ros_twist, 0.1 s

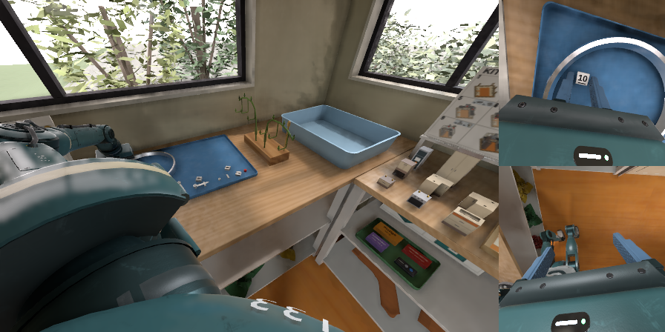R 349 -312 404, 0 0 -100, 0 -100 0, 110. L 123 857 22, 10 33 -94, 96 -28 0, 30. Base. Head 45 38. Camera 90 61 490, 56 56 -62, 71 -71 0

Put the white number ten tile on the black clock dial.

right_twist: {linear: {x: 0.000, y: 0.000, z: 0.000}, angular: {x: 0.00, y: 0.00, z: 0.00}}
right_gripper: {position: 0.110}
left_twist: {linear: {x: -0.001, y: 0.002, z: -0.004}, angular: {x: 0.00, y: 0.00, z: 0.00}}
left_gripper: {position: 0.030}
cmd_vel: {linear: {x: 0.000, y: 0.000}, angular: {z: 0.00}}
head: {pan: 0.00, tilt: 0.00}
